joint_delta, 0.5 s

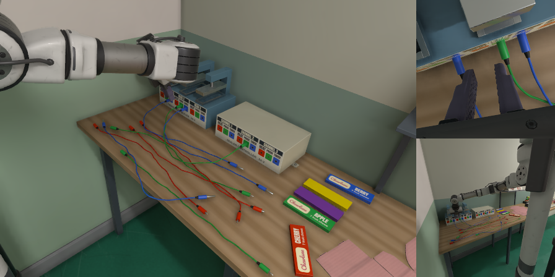R joints 13 77 -100 83 57 -75 84, 811 265 86, 35 -5 -93, -13 -99 0, 23. Torso joints 680. Base. Camera 152 -550 631, 61 55 -58, 70 -71 6

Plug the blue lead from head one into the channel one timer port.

R626494491593481425668500
